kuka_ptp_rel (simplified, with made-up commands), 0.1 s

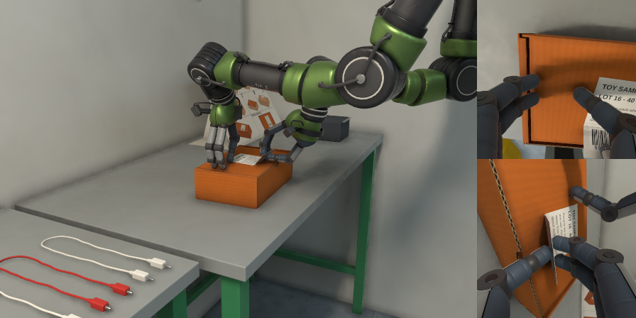R joints -38 -2 102 -9 -91 43, 504 -8 103, 79 -8 -61, 61 -6 79, 0, tips 0 -13 143, 12 3 145, -12 3 145. L joints -10 20 77 38 -91 100, 585 70 94, 1 3 -100, -5 -100 -3, 38, tips 0 28 146, 12 -27 147, -12 -27 147. Torso joints 710. Base. Camera 153 983 387, 38 -88 -28, -92 -40 -1

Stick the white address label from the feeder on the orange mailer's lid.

R: PTP_REL {A1 -0.08, A2 -0.05, A3 0.22, A4 -0.35, A5 0.04, A6 0.03}
L: PTP_REL {A1 0.04, A2 0.07, A3 -0.15, A4 0.02, A5 0.02, A6 -0.06}
L: GRIP(37.3)
